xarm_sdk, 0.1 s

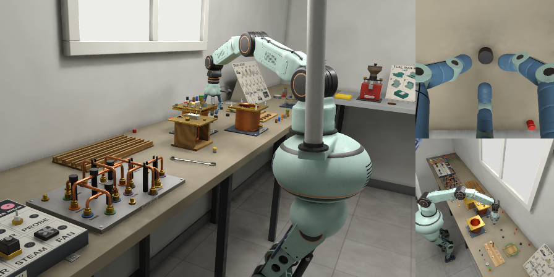R 564 -372 905, 0 0 -100, 50 86 0, 35, tips 0 -25 146, 22 13 146, -22 13 147. Base. Camera -290 1300 1306, 44 -85 -28, -88 -47 5
arm.set_servo_cartesian([563.5, -372.2, 905.4, -180.0, -0.3, 149.9])
arm.set_gripper_position(208)
arm.move_thumb(0.0, -25.0, 146.3)
arm.move_index(22.2, 12.7, 146.4)
arm.move_middle(-22.2, 12.8, 146.9)
base.move(0.0, 0.0, 0.0)

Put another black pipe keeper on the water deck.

arm.set_servo_cartesian([563.5, -372.2, 897.4, -180.0, -0.3, 149.9])
arm.set_gripper_position(210)
arm.move_thumb(0.0, -25.6, 146.4)
arm.move_index(21.9, 12.6, 146.3)
arm.move_middle(-21.8, 12.8, 146.5)
base.move(0.0, 0.1, 0.0)
